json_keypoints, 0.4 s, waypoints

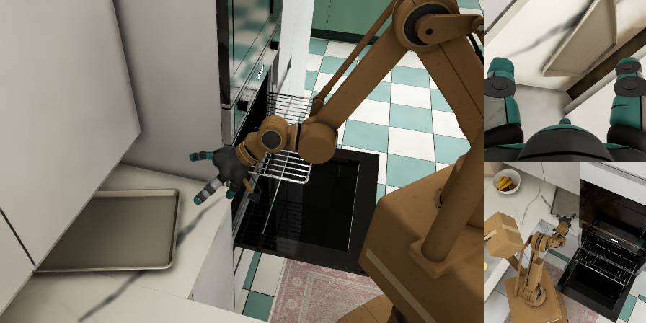R 407 522 135, 30 66 -69, 16 68 72, 133, tips 0 -80 120, 70 40 120, -70 40 120. Camera -274 791 874, 65 -35 -68, -47 -88 0
{"arm": {"points": [371.8, 443.0, 217.5, 395.0, 470.5, 79.9, 419.8, 573.9, 189.6], "thumb": [0.0, -80.4, 119.5], "index": [69.6, 40.2, 119.6], "middle": [-69.5, 40.2, 119.6]}}

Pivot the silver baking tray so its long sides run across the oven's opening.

{"arm": {"points": [449.2, 545.1, 206.6, 474.7, 579.4, 70.9, 531.2, 659.8, 187.9], "thumb": [0.0, -80.3, 119.6], "index": [69.5, 40.1, 119.6]}}
